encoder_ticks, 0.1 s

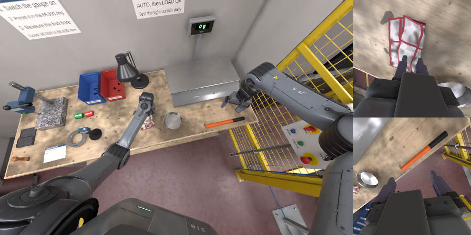R joints 96 21 -121 66 -66 16 136, 605 -216 268, 0 0 -100, 0 -100 0, 94. L joints 17 8 -7 70 14 -94 28, 498 323 68, -13 16 -98, 61 -77 -20, 28. Torso joints 695. Base. Camera 214 15 902, 35 10 -93, 27 -96 0
3137,2292,677,2797,1299,2233,3601,94,2238,2139,1970,2844,2211,979,2366,28,695,0,0,2048

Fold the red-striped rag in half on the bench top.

3138,2291,676,2796,1299,2233,3600,94,2151,2122,2095,2983,2188,964,2287,28,695,0,0,2048
